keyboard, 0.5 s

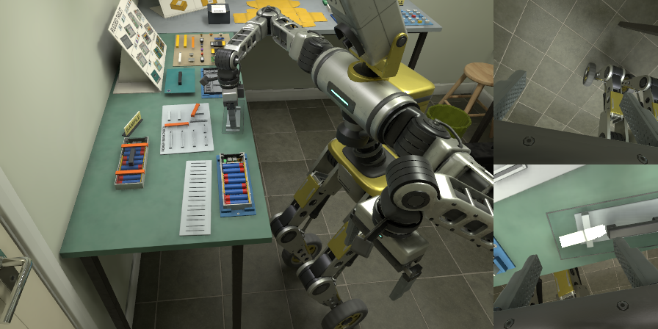R -29 732 1032, 10 99 -4, -2 4 100, 84. L 238 563 350, 0 100 0, -46 0 89, 110. Base. Camera 1623, 2 68 73, 100 -2 0

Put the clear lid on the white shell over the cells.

R> r1 w68 i1 e1 l2
